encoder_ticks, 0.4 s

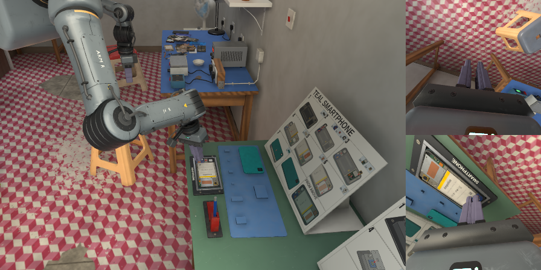R joints -31 37 11 108 -53 -58 60, 275 -449 45, 16 -17 -97, -3 98 -18, 2. L joints 74 18 -102 85 -72 -13 119, 455 71 137, -1 0 -100, 62 79 -1, 15. Torso joints 588. Base. Camera -405 -906 721, 68 44 -58, 56 -83 3
1693,2470,2178,3280,1440,1393,2735,2,2891,2252,890,3016,1228,1898,3397,15,588,0,0,2048

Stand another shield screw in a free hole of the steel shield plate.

1549,2361,2276,3316,1745,1433,2818,6,2891,2251,890,3015,1228,1897,3397,15,588,0,0,2048
